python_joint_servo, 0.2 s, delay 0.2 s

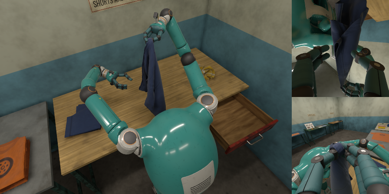R joints 113 42 -15 64 149 -98 60, 369 -53 1443, -60 78 -18, 80 61 -1, 0, tips 0 -2 143, 12 7 148, -12 1 146. L joints 125 48 -118 57 18 111 -21, 459 82 1150, -74 -63 -21, 65 -76 0, 55, tips 0 37 146, 12 -36 147, -12 -35 147. Torso joints 439. Base. Camera -338 269 1871, 63 -24 -73, -43 -90 -8
right.servo_j([1.973, 0.736, -0.256, 1.125, 2.597, -1.713, 1.042])
right.gripper.move(0.000)
right.move_thumb(0.000, -0.002, 0.143)
right.move_index(0.012, 0.007, 0.148)
right.move_middle(-0.012, 0.001, 0.146)
left.servo_j([2.174, 0.842, -2.062, 1.002, 0.315, 1.940, -0.371])
left.gripper.move(0.055)
left.move_thumb(0.000, 0.037, 0.146)
left.move_index(0.012, -0.036, 0.147)
left.move_middle(-0.012, -0.035, 0.147)
torso.move(0.439)
base.move(0.000, 0.000, 0.000)

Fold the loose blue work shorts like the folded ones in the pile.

right.servo_j([1.988, 0.701, -0.255, 1.090, 2.620, -1.752, 1.026])
right.move_thumb(0.000, 0.016, 0.132)
right.move_index(0.012, -0.013, 0.137)
right.move_middle(-0.012, -0.016, 0.137)
left.servo_j([2.172, 0.848, -2.058, 1.022, 0.299, 1.952, -0.389])
left.move_middle(-0.012, -0.036, 0.147)
